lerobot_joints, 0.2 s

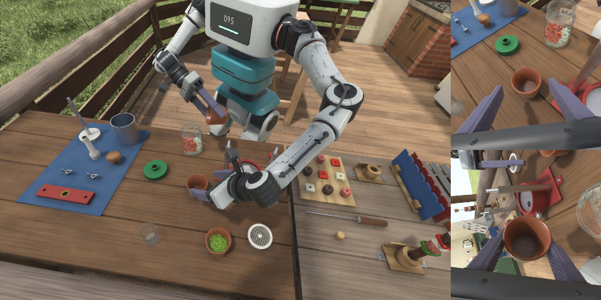R joints 42 14 -52 107 -102 70 71, 344 154 192, -17 82 -55, -14 -57 -81, 70. L joints 78 55 -95 60 138 -75 82, 529 298 114, 0 -71 -71, -100 0 0, 87. Torso joints 379. Base. Camera 764 568 670, -51 -44 -74, -70 71 6
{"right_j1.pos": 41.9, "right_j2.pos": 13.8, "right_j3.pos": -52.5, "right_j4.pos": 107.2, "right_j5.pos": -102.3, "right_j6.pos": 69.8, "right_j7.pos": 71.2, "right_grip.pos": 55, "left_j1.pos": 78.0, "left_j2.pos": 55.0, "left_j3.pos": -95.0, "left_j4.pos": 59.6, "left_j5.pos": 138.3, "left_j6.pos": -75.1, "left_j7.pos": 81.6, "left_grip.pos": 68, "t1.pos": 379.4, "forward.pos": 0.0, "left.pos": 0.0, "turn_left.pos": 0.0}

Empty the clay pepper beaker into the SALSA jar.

{"right_j1.pos": 45.7, "right_j2.pos": 9.3, "right_j3.pos": -58.8, "right_j4.pos": 108.6, "right_j5.pos": -109.7, "right_j6.pos": 69.8, "right_j7.pos": 66.2, "right_grip.pos": 43, "left_j1.pos": 78.0, "left_j2.pos": 55.0, "left_j3.pos": -95.0, "left_j4.pos": 59.6, "left_j5.pos": 138.3, "left_j6.pos": -75.0, "left_j7.pos": 81.6, "left_grip.pos": 68, "t1.pos": 379.5, "forward.pos": 0.0, "left.pos": 0.0, "turn_left.pos": 0.0}
